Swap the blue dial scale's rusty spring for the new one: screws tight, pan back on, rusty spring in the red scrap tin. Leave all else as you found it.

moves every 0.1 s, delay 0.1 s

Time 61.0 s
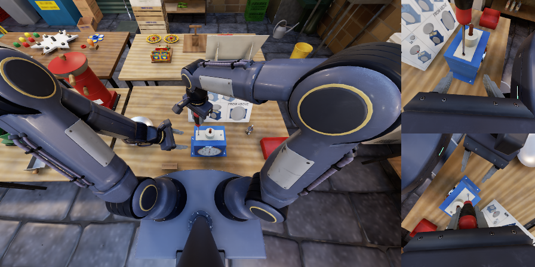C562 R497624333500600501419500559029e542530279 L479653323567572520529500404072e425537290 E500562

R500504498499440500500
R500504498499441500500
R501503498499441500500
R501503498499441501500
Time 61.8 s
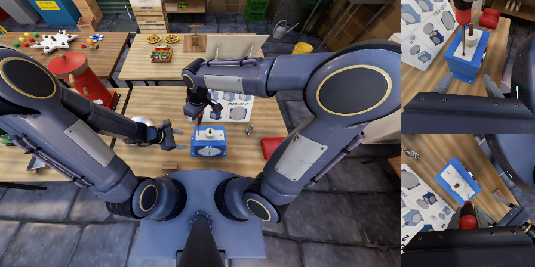C562 R497624333500600500460500408029e552533287 L479653323567572520529500404072e426537290 E500562

R501503498499441500500
R501503498499440500500
R501503498500441500500
R501503498500441500500
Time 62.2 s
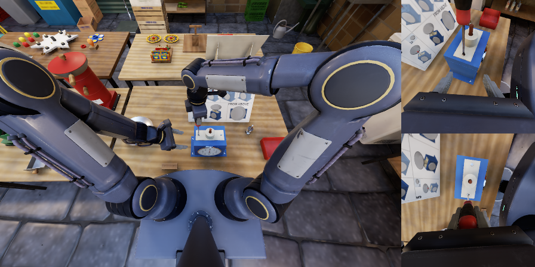C562 R497624333500600500531500405029e554534290 L479653323567572520529500404072e426537290 E500562

R501503499500440500500
R501503499499440500500
R501503499500441500500
R501503499500440500500
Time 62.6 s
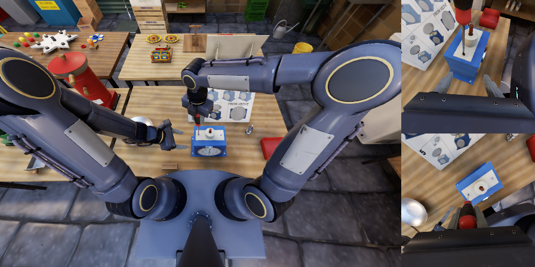C562 R497624333500600500595500470029e559537294 L479653322567572520529500404072e426537290 E500562

R501503499500441500500
R501503499500441500500
R501503499500441500500
R501503499500442501500
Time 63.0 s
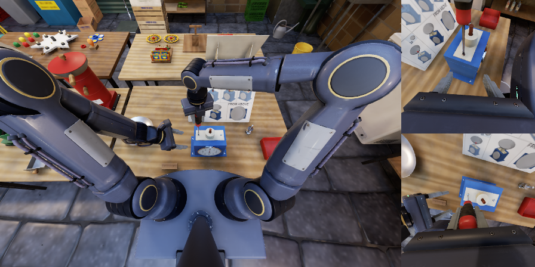C562 R497624333501600500587499550029e562540299 L479653323567572520529500404072e425537290 E500562

R501503499500454501500
R500503499500467500500e507508511
R500504498500475500500e515522526
R500504498499476500500e524542544
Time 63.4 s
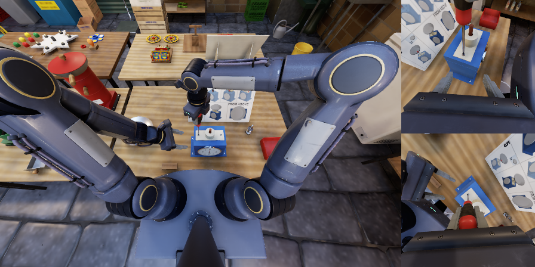C562 R497624333501600501549498587029e566544305 L479653323567572520529500404072e426537290 E500562

R501503499499478501500e527557553
R501503500499486502500e517545538
hold
hold
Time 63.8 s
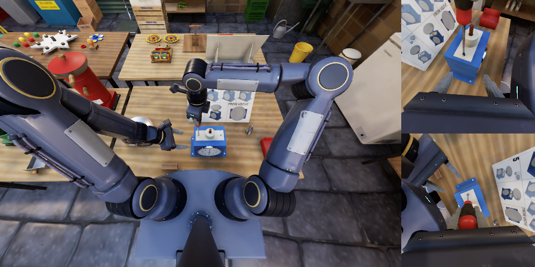C562 R497624332500600501530499595029e572559317 L479653322567572520529500404072e425537289 E500562

hold
R500498499 L500500499
R500494499500504500500e501501500
R501494499500523500500
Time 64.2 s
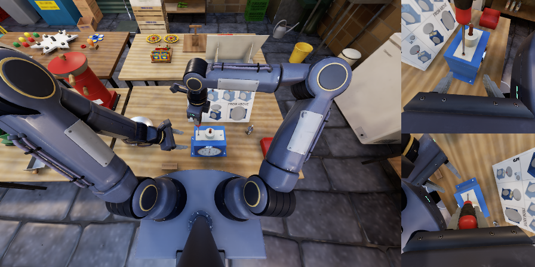C562 R497623332500600501532499595029e573560318 L479653322567572520529500404072e425537289 E500562

R500497499500544500500
R500498499500556500500
R500499499500559500500
R501499499500559500500
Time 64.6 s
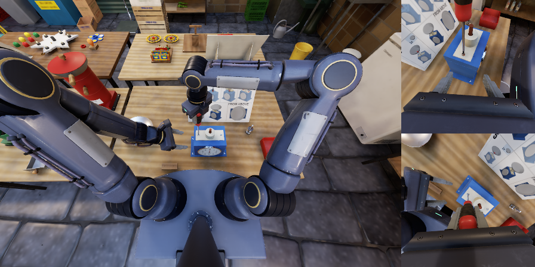C562 R497622332501600500585499552029e571553313 L479653322567572520529500404072e425537289 E500562

R501499499500560500500e494485487
R500499499500558500500
R500499499500559500500
R500499499500558500500
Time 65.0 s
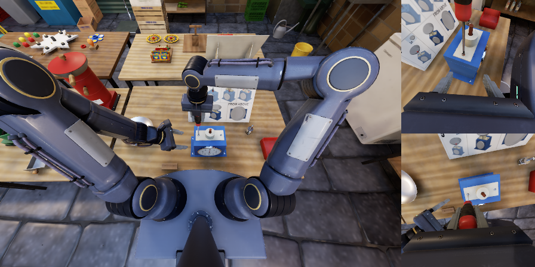C562 R497623332500600499596499470029e568547307 L479653322567572520529500404072e425537290 E500562

R501499499500558500500
R501499498500559500500
R500499498500558500500
R500499499500559499500e492492491
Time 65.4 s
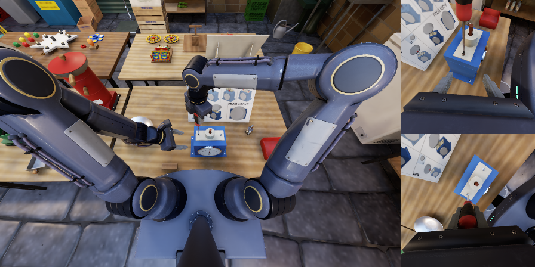C562 R497622332500600499541500409029e565542301 L479653322567572520529500404072e425537290 E500562

R500500499500558499500
R501500499500559500500
R500499499500558500500
R500499499500559500500
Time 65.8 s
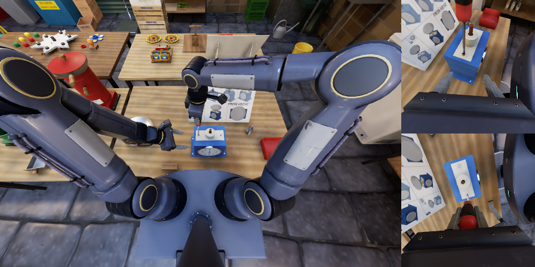C562 R497623332500600499460499408029e562539297 L479653322567572520529500404072e425537290 E500562

R500499499500557500500
R501499499500558500500
R501499499500559500500
R500500499501559500500
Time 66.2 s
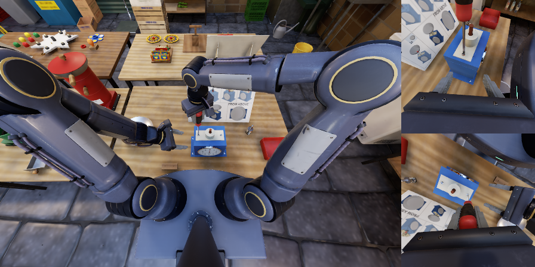C562 R497623332499600500406499467029e558536293 L479653322567572520529500404072e425537290 E500562

R500499499501559500500
R501499499500559500500e494497493
R501499499500559500500
R501500499500560500500
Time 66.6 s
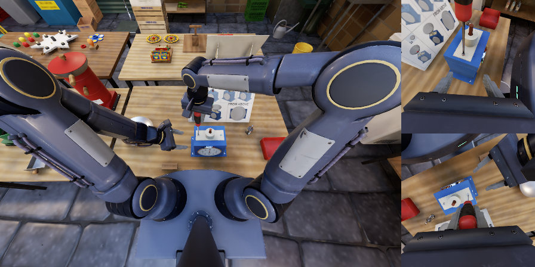C562 R497622333500600500413500549029e555534289 L479653322567572520529500404072e425537290 E500562

R500499499500558500500
R500499499500559500500
R500499499501559500500
R501500499501558500500
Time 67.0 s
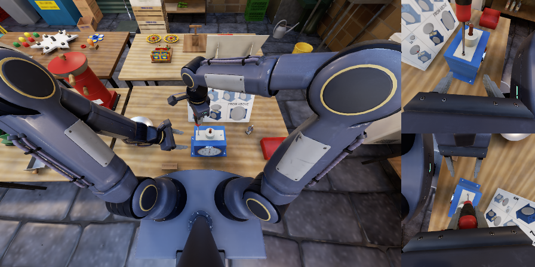C562 R497622333500600500478500598029e551532286 L479653322567572520529500404072e426537290 E500562

R501500499500554500500
R501501499500536500500
R501502499
R501504498
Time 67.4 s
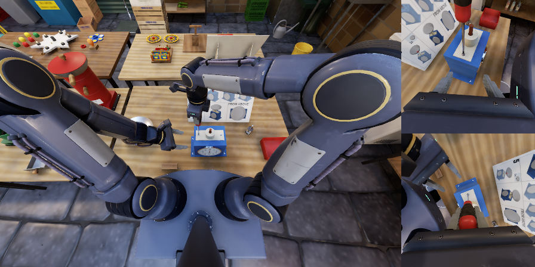C562 R497623333501600500529499596029e548532284 L479653322567572520529500404072e426537290 E500562

R501504499500496500500
R501503499500477500500
R501503499500456500500
R501503499500444500500
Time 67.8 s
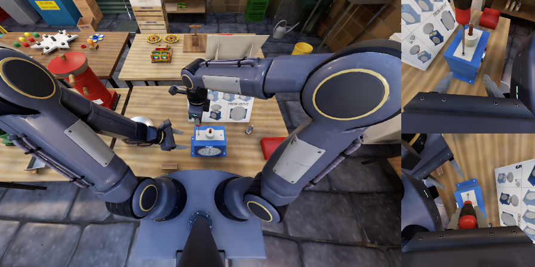C562 R497624333501600501499499600029e550532285 L479653322567572520529500404072e426537290 E500562

R501503499500441500500
R500503499500441500500e512505512
R500503499500441500500
R500503499500440501500
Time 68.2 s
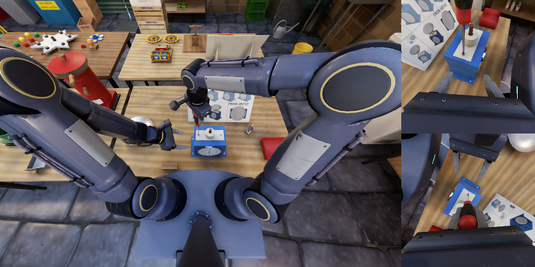C562 R497624333501600501426500567029e554534289 L479653323567572520529500404072e425537290 E500562

R501503499500440501500
R500503498500440501500
R500503498500441500500
R500503498500440500500
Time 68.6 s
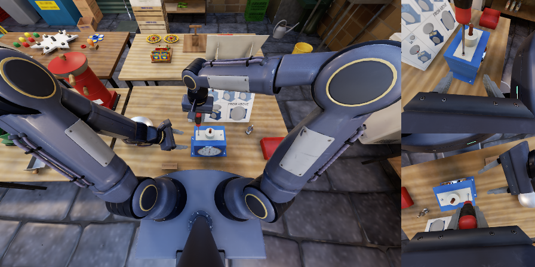C562 R497624333500600501400500491029e557536292 L479653322567572520529500404072e425537290 E500562

R500503498499439500500
R501503498499440500500
R501503498499439500500
R501503498499440500500
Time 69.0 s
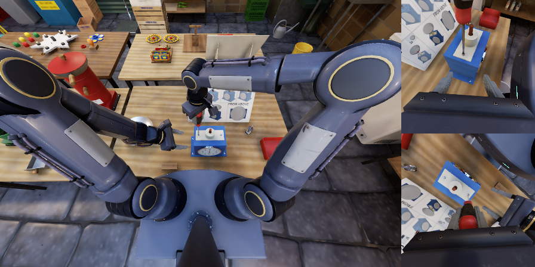C562 R497624333500600500441500419029e561538296 L479653322567572520529500404072e425537290 E500562

R501503498499440500500e510511516
R501503498499440500500
R501503498499439500500
R501503498499440500500
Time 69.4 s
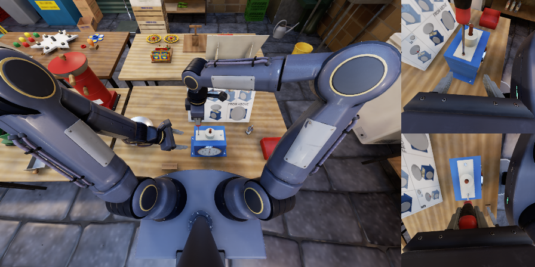C562 R497624333500600500520500402029e564542301 L479653322567572520529500404072e425537290 E500562

R501503498499440500500
R501503498499440500500
R501503498499440500500
R501503498500439500500e509517517
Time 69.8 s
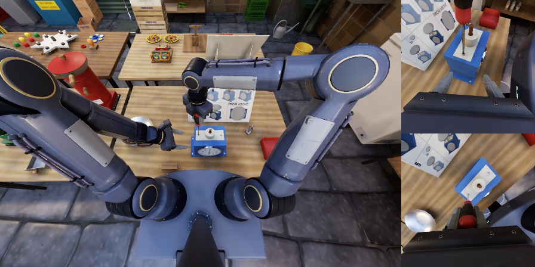C562 R497624333500600500587500451029e567546306 L479653322567572520529500404072e425537290 E500562

R501503499500441500500
R501503499499440500500
R501503499499440500500
R501503499500440500500
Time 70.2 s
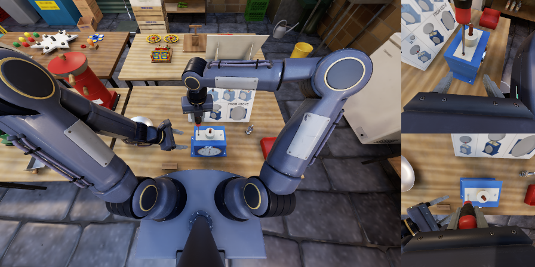C562 R497623333501600500598499520029e570551311 L479653322567572520529500404072e425537289 E500562

R501503499500439500500
R501503499500439500500e507522518
R501503499500445500500
R501503499500464500500
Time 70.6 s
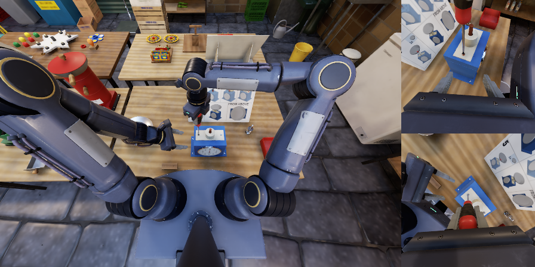C562 R497623332501600501550499587029e572557317 L479653322567572520529500404072e425537290 E500562

R501503499500485500500
hold
hold
R501498499
R501494499500503500500
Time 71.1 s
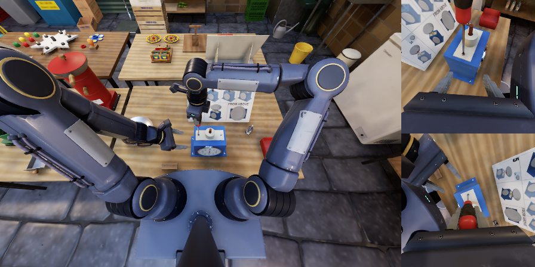C562 R497623332501600501530499595029e573561319 L479653322567572520529500404072e425537290 E500562

R500493499500523500500
R500496499500544500500
R500499499500556500500
R501499499500559500500e496485487
